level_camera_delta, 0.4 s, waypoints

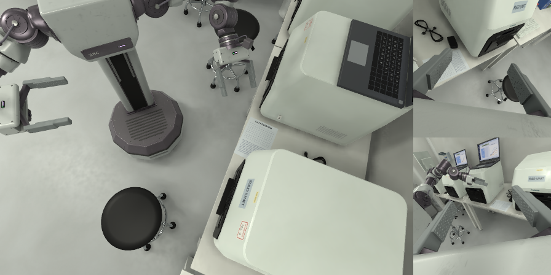R -330 500 281, 96 7 27, 27 3 -96, 104. L 139 656 430, 28 56 -78, -91 -12 -40, 104. Camera 1751, 4 93 35, 100 -4 0

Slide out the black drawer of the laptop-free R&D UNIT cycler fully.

R500604499500500500500 L500604500
